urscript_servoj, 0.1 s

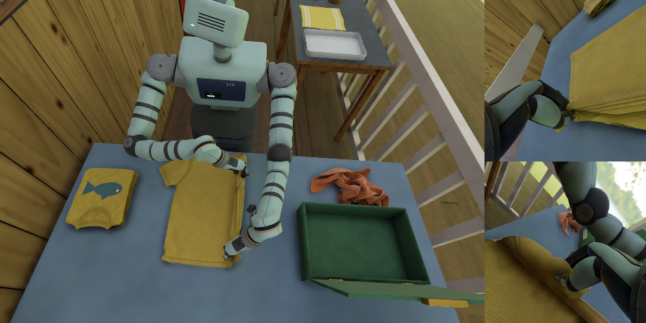R joints 71 28 -51 110 91 -78 20, 419 93 882, 1 14 -99, 8 99 14, 1, tips 13 35 102, 17 48 104, 3 49 104. L joints 77 15 -3 47 73 -96 -13, 701 90 857, 0 0 -100, -54 84 0, 0, tips 14 -35 103, 17 -48 105, 4 -47 104. Torso joints 169. Base. Camera 875 85 1697, -53 2 -85, -5 100 5
servoj([1.2325, 0.4934, -0.8818, 1.9151, 1.5917, -1.3583, 0.3524]) # right
rq_move(252) # right
set_thumb([0.013, 0.035, 0.102]) # right
set_index([0.017, 0.048, 0.104]) # right
set_middle([0.003, 0.049, 0.104]) # right
servoj([1.3364, 0.2552, -0.0477, 0.8119, 1.2708, -1.6761, -0.2296]) # left
rq_move(254) # left
set_thumb([0.014, -0.035, 0.103]) # left
set_index([0.017, -0.048, 0.105]) # left
set_middle([0.004, -0.047, 0.104]) # left
set_torso([0.169])
set_base([0.000, 0.000, 0.0000])

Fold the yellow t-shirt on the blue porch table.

servoj([1.1596, 0.5281, -0.8457, 1.9541, 1.5868, -1.3487, 0.3018]) # right
rq_move(255) # right
set_thumb([0.014, 0.047, 0.097]) # right
set_index([0.017, 0.039, 0.100]) # right
set_middle([0.003, 0.045, 0.103]) # right
servoj([1.3472, 0.2376, -0.0550, 0.7811, 1.2602, -1.6495, -0.2532]) # left
rq_move(255) # left
set_thumb([0.014, -0.048, 0.098]) # left
set_index([0.017, -0.038, 0.101]) # left
set_middle([0.004, -0.043, 0.102]) # left
set_base([0.000, 0.000, 0.0001])
